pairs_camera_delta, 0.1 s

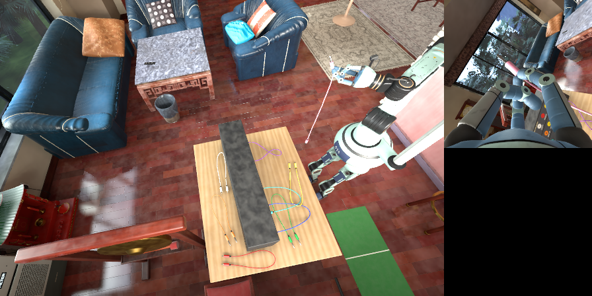R 502 -348 872, -85 -43 28, 5 48 88, 12, tips 0 28 99, 6 4 146, -7 4 146. Base. Camera 1254, -9 -51 -86

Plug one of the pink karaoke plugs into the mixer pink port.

position x=+0 y=+0 z=+0 grip=+5 thumb thumb_x=+0 thumb_y=+0 thumb_z=+0 index index_x=-17 index_y=-2 index_z=-10 middle middle_x=+17 middle_y=-2 middle_z=-10 | base forward=+0 left=+0 turn_left=+0.0
